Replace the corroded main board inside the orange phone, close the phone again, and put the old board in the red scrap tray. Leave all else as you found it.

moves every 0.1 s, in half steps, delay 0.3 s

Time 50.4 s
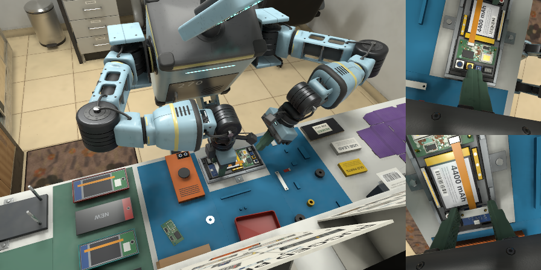C550 R520688373500600500532500405042e444629362 L549681385454588486470500595000e637632440

L498516500
hold
hold
hold
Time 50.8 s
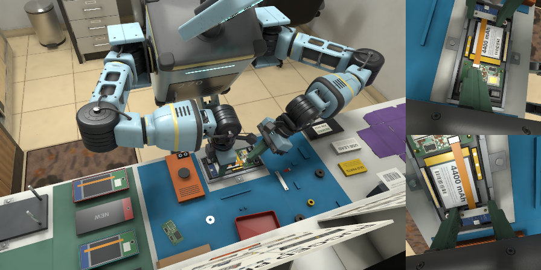C550 R520688373500600500532500405042e444629362 L545685382445582483471500596000e637636439

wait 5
L498500500
hold
hold
hold
L498506502
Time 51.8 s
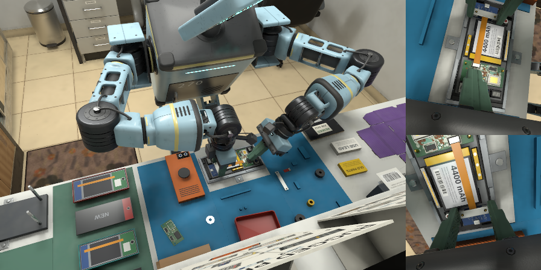C550 R520688373500600500532500405042e444629362 L545686382445582483471500596000e637636439

L498512502e500498500
L498512500
L500508500
L500512500
L498514500
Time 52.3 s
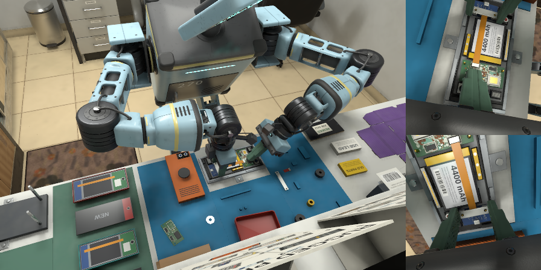C550 R520688373500600500532500405042e444629362 L544687382445582483471500596000e636636439

L494518499
L490520497
L490520497
hold
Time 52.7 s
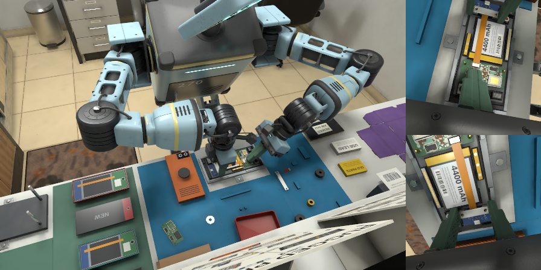C550 R520688373500600500532499405042e444629362 L544688382445582482470501596000e636637439

hold
R500498500
R500494498
R500490498
R500492500
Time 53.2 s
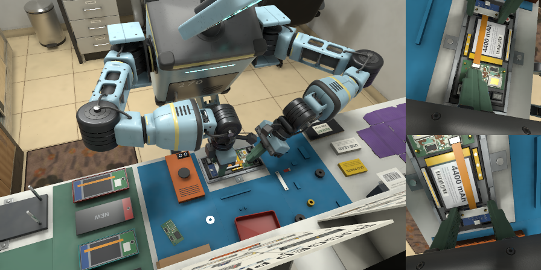C550 R520688373500600499532500405042e444629362 L544688382445582482470501596000e636637438

R500490498
R500488498
hold
hold
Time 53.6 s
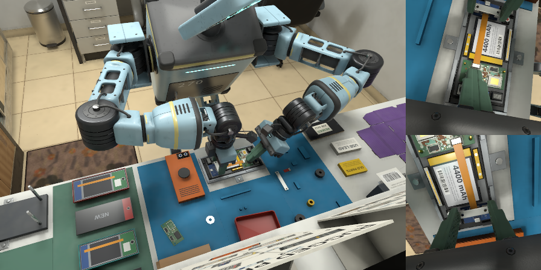C550 R520686373500600500532500405042e444628362 L544688382445582482470501596000e636637438

hold
hold
hold
R497502496
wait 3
